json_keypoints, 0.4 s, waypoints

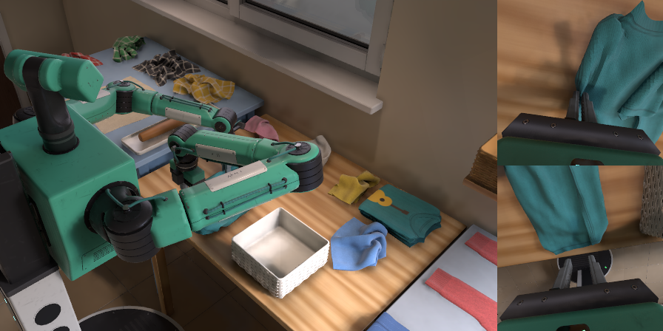R 371 -20 129, -1 1 -100, 0 -100 -1, 32. L 623 107 19, -1 -1 -100, 0 -100 1, 6. Base. Camera -236 -946 1114, 53 58 -62, 74 -68 0
{"right": {"points": [371.8, -21.2, 248.8, 370.8, 5.7, 129.0, 370.9, -46.6, 128.6]}, "left": {"points": [624.0, 108.1, 139.2, 623.3, 94.2, 19.3, 623.3, 120.1, 19.1]}, "base": [0.0, 0.0, 0.000]}

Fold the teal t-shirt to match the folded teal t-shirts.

{"right": {"points": [372.0, -20.9, 248.9, 371.0, 5.9, 129.0, 371.1, -46.3, 128.7]}, "left": {"points": [623.6, 118.8, 186.2, 622.9, 107.9, 66.3, 622.9, 127.9, 66.2]}, "base": [0.0, 0.1, 0.000]}
